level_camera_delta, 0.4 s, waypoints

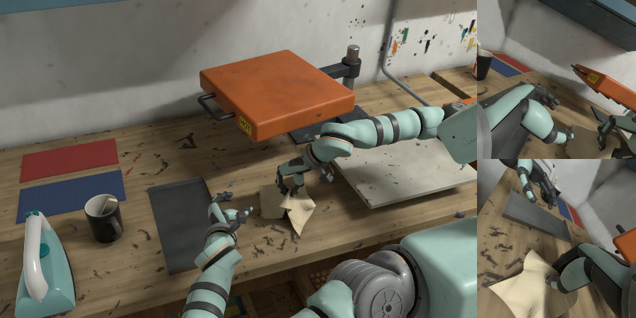R 119 754 835, 1 100 0, -93 1 37, 2, tips 13 30 104, 18 45 105, 3 45 105. L -6 713 756, 63 26 73, 76 0 -65, 50, tips 12 -8 104, 18 -71 105, 4 -71 105. Camera 832, -1 61 79, 100 1 0

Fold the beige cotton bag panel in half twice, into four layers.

R490438507500521500498t500506498i500497499m500498499 L500500500t500499500i500500500m500500500
